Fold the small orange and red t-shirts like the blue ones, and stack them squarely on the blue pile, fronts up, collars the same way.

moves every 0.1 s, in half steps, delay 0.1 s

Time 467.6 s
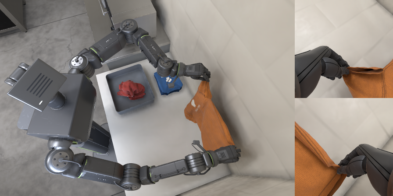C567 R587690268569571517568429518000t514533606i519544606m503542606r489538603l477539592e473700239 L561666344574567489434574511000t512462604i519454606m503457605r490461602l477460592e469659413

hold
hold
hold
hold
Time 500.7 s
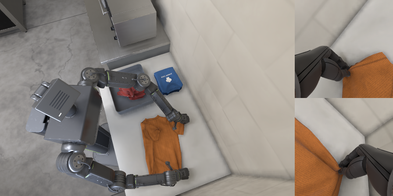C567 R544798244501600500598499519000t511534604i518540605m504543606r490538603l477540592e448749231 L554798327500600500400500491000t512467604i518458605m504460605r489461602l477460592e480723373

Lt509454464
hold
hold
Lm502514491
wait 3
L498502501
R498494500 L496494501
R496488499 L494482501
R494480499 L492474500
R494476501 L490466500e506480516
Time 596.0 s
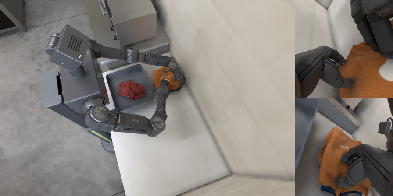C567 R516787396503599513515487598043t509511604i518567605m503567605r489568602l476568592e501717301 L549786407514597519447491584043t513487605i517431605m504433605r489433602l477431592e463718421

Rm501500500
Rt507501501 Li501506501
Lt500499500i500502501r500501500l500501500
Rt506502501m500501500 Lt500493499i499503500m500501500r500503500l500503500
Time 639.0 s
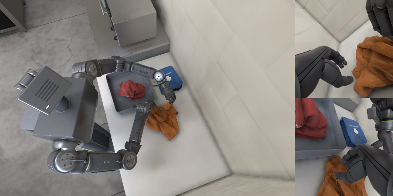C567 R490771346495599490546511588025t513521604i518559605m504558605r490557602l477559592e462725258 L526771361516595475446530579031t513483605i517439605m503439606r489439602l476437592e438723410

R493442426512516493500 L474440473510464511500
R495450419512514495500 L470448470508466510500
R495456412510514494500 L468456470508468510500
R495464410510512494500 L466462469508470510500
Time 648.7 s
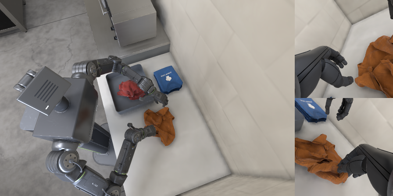C567 R494760302506600503588493547000t514536605i519545606m503541605r489538603l477540592e442730222 L511754348508600496410509543032t513483605i517439605m503439606r489438602l477437592e432726410

R517476457500496498500
R511484472500498498500
hold
hold
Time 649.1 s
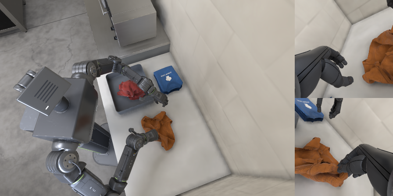C567 R497757296507600504587492549000t514536605i519545606m503541605r489538603l477540592e442726215 L511754348508600496410509543032t513483605i517439605m503439606r489438602l477437592e432726410

R499498498
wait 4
R498496500 L496496499
R498486500e502484500 L496484499e502486499
R498466500e502466500 L498466500e502468499
R498448500e502450499 L498446500e504450499
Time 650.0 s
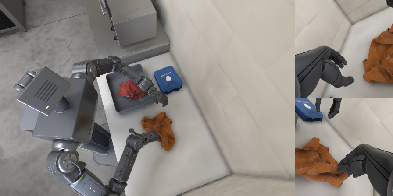C567 R497756296508600504587491549000t514536605i519545606m503541605r489538603l477540592e442725214 L511754348508600496410509543032t513483605i517439605m503439606r489438602l477437592e432725410

R496432499e504442499 L498432500e506442499
R496434499e502442499 L498432500e504442499
R498434500e502442500 L498436500e504442499
R498442500e500442500 L498442500e502444499
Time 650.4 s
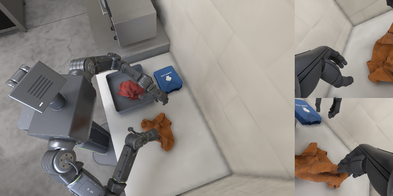C567 R497746295508600504587491549000t514536605i519545606m503541606r489538603l477540592e443715214 L511743348508600496410509543032t513483605i517439605m503439606r489438602l477437592e432715410

R498452500e498444501 L498454500e499446498
Re496460499 Le499462498
hold
hold
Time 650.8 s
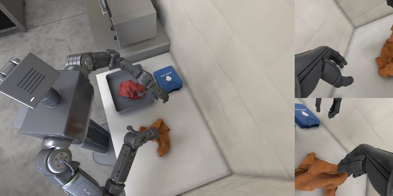C567 R497739296508600504587491549000t514536605i519545606m503541606r489538603l477540592e442708214 L511737348508600496410509543032t513483605i517439605m503439606r489438602l477437592e432708410

hold
hold
R507486498503500497500 L496496499499500498500
R515474498504500491500 L492494500497500495500
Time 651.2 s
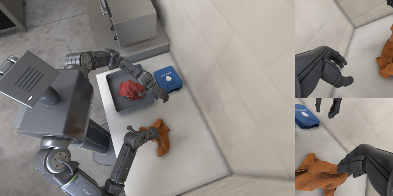C567 R497739296508600504587491549000t514536605i519545606m503541606r489538603l477540592e442708214 L511737348508600496410509543032t513483605i517439605m503439606r489438602l477437592e432708410

R528458496508500485500 L487490501496502493500
R538444495511498482500 L485490502495502488500
R545436494513498479500 L485488502493504486500
R548430495514498477500 L483488502492504484500
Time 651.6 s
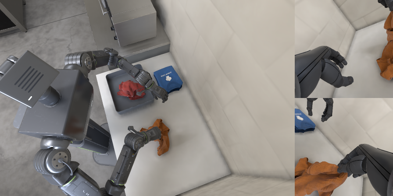C567 R503732295516598509586482548000t514536605i519545606m503541606r489538603l477540592e444706213 L509735348514599493411515544032t513483605i517439605m503439606r489438602l477437592e428707412

R548430495514498475500i495469482 L483488502492504484500
R550430496514498475500 L481490502491504485500
R550430496514500475500 L484490500491504485500
R552432496514500477500 L484490500491504485500
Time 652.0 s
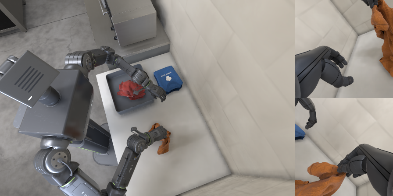C567 R512721295528594517582467547000t514536605i519544606m503541606r489538602l477540592e445704211 L507734348521597488414524545032t513483605i517439605m503439606r489438602l477437592e423706414

R552434496514500477500 L484488500492504484500
R552434496514500477500 L482488500492504484500
R554432497512498476500 L482490500492504484500
R554432499512498478500 L483490502492504484500
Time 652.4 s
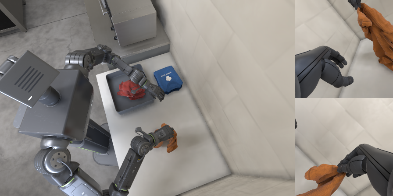C567 R521711295539589523577454545000t514536605i519544606m503541606r489538602l477540592e448702211 L505732348529594483417534545032t513483605i517439605m503439606r489438602l477437592e418705416

R554432499511498480500 L483490502491504485500
R554434499511500482500 L483490502491504485500
R556434499511500482500e531478508 L484492500491502485500
R555436501511500482500 L484492500491502485500
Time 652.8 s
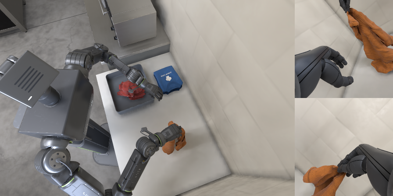C567 R530701295548583528572444542000t514536605i519544606m503541606r489538602l477540592e452699213 L503731348536591478421542545032t513483605i517439605m503439606r489438602l477437592e413704418

R555436501511500482500 L484492500492502484500
R556436499511500482500 L484490500492504484500
R557436502511498482500 L482492500492504484500
R557434502511498482500 L484492500491504485500
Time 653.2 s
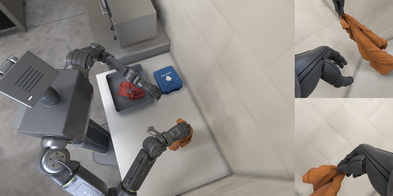C567 R538692295554578532567437540000t514537605i519544606m503541606r489538602l477540592e456697214 L501729348543587474425550544032t513483605i517439605m503439606r489438602l477437592e408704418

R557436502511498482500 L484492500489504485500
R555438501510500484500 L484492498491504485500
R549446502508500485500 L486492499493504486500
R539458501507500487500 L488494499494502490500
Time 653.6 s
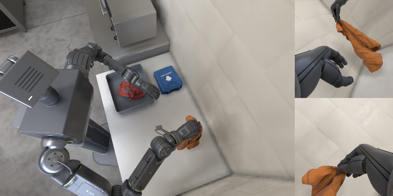C567 R548682296560571537560429537000t514537605i519544606m503541606r489538602l477540592e461693217 L499728348549582469431558543032t513483605i517439605m503439606r489438602l477437592e404703418

R522474501 L492496498496502493500
R510486500
hold
hold
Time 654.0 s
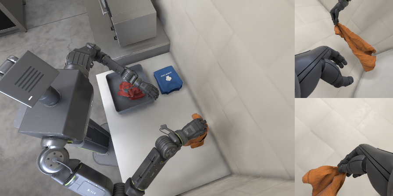C567 R552678296563567539557426535000t514537605i519544606m503541606r489538602l477540592e463692219 L499728348551579467433561543032t513483605i517439605m503439606r489438602l477437592e401703417

hold
hold
hold
hold
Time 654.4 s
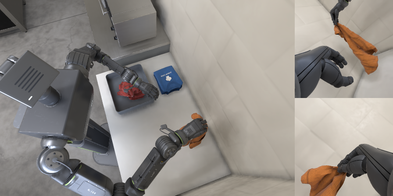C567 R552678296563567539557426535000t514537605i519544606m503541606r489538602l477540592e464692219 L499728348551579467434561543032t513483605i517439605m503439606r489438602l477437592e401703417

R496502499 L498504500
R496516499e500516500 L498516500e502518500
R496532499e500532500 L496534499e502536500
R499546498e502548499 L496546499e502550500
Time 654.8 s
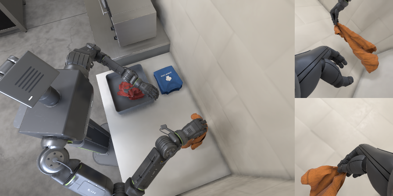C567 R552679296563567539557426535000t514537605i519544606m503541606r489538602l477540592e463692219 L499729348551579467434561543032t513483605i517439605m503439606r489438602l477437592e401703417

R499546498e502548499 L498548500e502552500
R499534498e502536500 L498534500e502538500
Re500520500
R496506499
